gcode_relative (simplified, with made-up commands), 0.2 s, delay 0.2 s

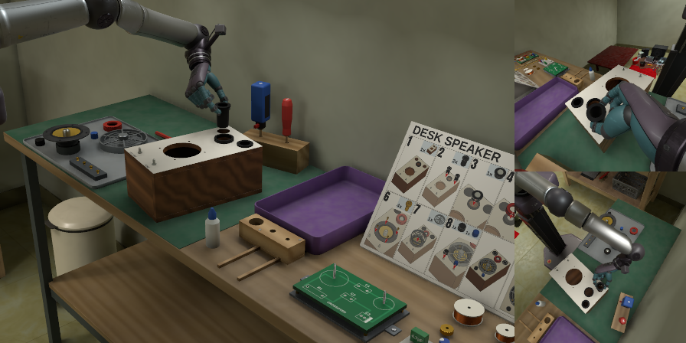R 668 -182 193, 20 -65 -73, -95 -31 1, 17, tips 15 24 124, 15 65 125, 7 46 63, -10 42 56, -22 42 51. Base. Camera -424 -1495 821, 62 66 -43, 73 -68 1

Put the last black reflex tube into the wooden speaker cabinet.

G91 G1 X0.0 Y0.0 Z0.0 A0.0 B0.0 C0.0 S1.4
